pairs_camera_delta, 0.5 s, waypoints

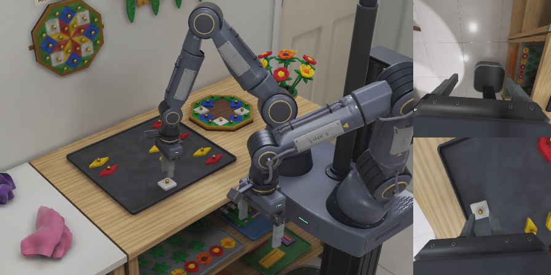R -130 111 1879, -8 85 51, -48 -48 73, 31. L 124 213 1329, 0 83 55, -59 -45 67, 110. Base. Camera 1189, 0 -83 -55

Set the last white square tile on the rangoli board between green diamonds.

R: position x=-2 y=+27 z=+8 rotation rx=-0.2 ry=-1.1 rz=-0.4 | L: position x=+0 y=+0 z=+0 rotation rx=+0.0 ry=+0.0 rz=+0.0 | base forward=+0 left=+0 turn_left=+0.0
